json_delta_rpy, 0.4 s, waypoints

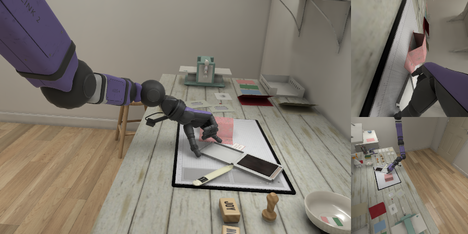R 585 -122 19, -18 -68 -71, 97 -24 -2, 65, tips 15 -10 122, 16 103 119, 6 36 87, -9 32 78, -18 32 71. Base. Camera -155 -371 434, 83 41 -39, 46 -89 4

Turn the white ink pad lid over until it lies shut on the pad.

{"arm": {"position": {"x": 0.5, "y": 0.4, "z": -4.1}, "thumb": {"thumb_x": -0.1, "thumb_y": 0.3, "thumb_z": 0.1}, "index": {"index_x": 0.2, "index_y": 0.1, "index_z": 0.4}, "middle": {"middle_x": 0.0, "middle_y": -0.1, "middle_z": -0.1}, "ring": {"ring_x": -0.1, "ring_y": 0.0, "ring_z": -0.3}, "little": {"little_x": 0.5, "little_y": -0.1, "little_z": 0.1}}, "base": {"forward": 0.2, "left": 0.1, "turn_left": 0.0}}
